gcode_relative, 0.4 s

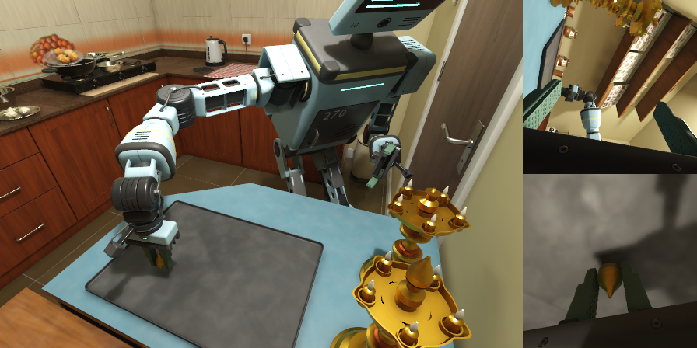R 376 -709 43, 0 1 -100, -56 -83 -1, 27. L 348 -37 122, 53 -82 21, 2 26 96, 110. Base. Camera 858 -633 578, -77 31 -56, 38 93 -1

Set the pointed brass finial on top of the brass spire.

T1 G91 G1 X15.2 Y32.4 Z70.2 A0.3 B0.2 C2.4 S0.4
